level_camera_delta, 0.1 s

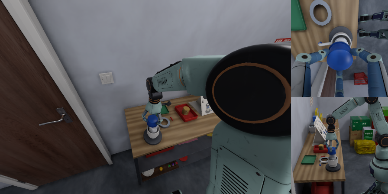R 45 484 392, -1 100 0, -32 -1 -95, 58, tips 0 -36 146, 32 19 146, -33 19 146. Base. Camera 677, 0 62 79, 100 0 0

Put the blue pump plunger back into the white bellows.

R507506496499500499486t500516495i480488492m521488492 B500500500
